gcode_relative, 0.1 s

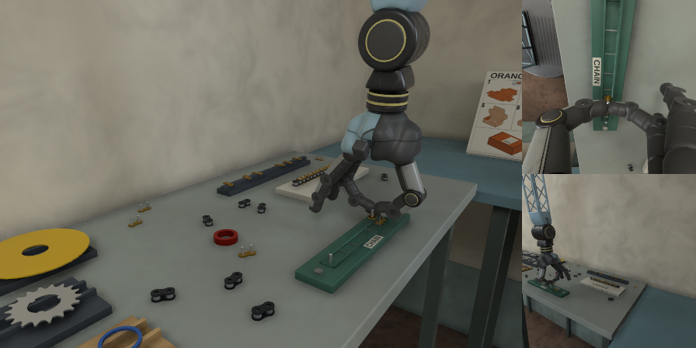R 484 -46 905, 6 -8 -100, 100 7 6, 0, tips 0 -13 158, 30 95 177, 0 8 159, -30 95 176. Camera 221 524 1159, 65 -70 -30, -74 -68 0

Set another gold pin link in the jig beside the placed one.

G4 P0
